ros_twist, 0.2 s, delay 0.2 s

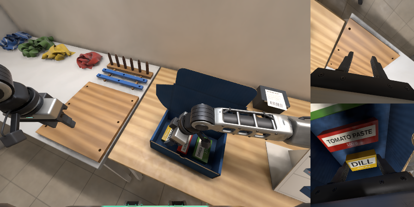R 340 -68 40, 16 32 -93, -89 45 0, 74. L 313 301 183, 14 0 -99, 0 100 0, 50. Base. Head 0 52. Camera 115 0 541, 62 0 -79, 0 -100 0

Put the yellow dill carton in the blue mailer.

right_twist: {linear: {x: 0.001, y: 0.002, z: -0.017}, angular: {x: 0.00, y: 0.00, z: 0.00}}
right_gripper: {position: 0.089}
left_twist: {linear: {x: 0.000, y: 0.000, z: 0.000}, angular: {x: 0.00, y: 0.00, z: 0.00}}
left_gripper: {position: 0.050}
cmd_vel: {linear: {x: 0.000, y: 0.000}, angular: {z: 0.00}}
head: {pan: 0.00, tilt: 0.00}
